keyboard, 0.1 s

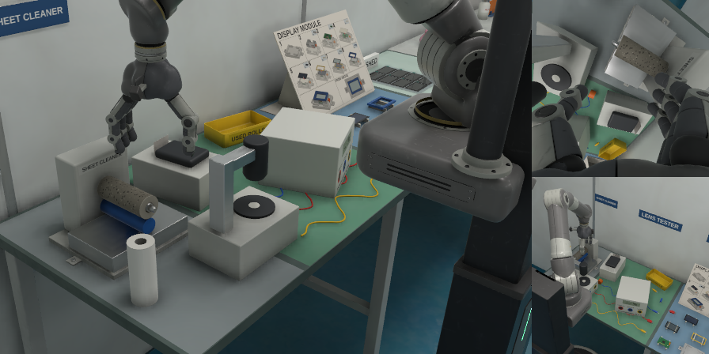R -204 541 1149, 0 100 0, -98 0 22, 114, tips 0 -69 176, 30 65 178, 0 68 178, -30 65 178. Base. Camera 769, 2 47 88, 100 -3 0

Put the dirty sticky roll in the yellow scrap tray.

> a7 f1 s2 q6 x8 thumb 0 -4 0 index 0 -1 0 middle 0 -1 0
